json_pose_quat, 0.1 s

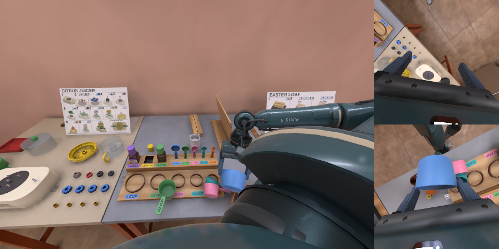R 183 -350 137, -22 27 -94, 76 65 1, 84. L 419 333 401, -1 0 -100, 0 100 0, 110. Base. Head -40 38. Camera 95 -55 566, 61 -50 -61, -64 -77 0
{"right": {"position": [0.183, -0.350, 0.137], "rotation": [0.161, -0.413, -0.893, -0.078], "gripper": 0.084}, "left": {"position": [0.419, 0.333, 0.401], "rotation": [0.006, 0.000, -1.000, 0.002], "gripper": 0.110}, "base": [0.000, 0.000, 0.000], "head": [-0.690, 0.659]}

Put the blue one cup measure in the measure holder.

{"right": {"position": [0.148, -0.374, 0.140], "rotation": [0.190, -0.321, -0.926, -0.063], "gripper": 0.057}, "left": {"position": [0.420, 0.332, 0.401]}, "head": [-0.689, 0.659]}
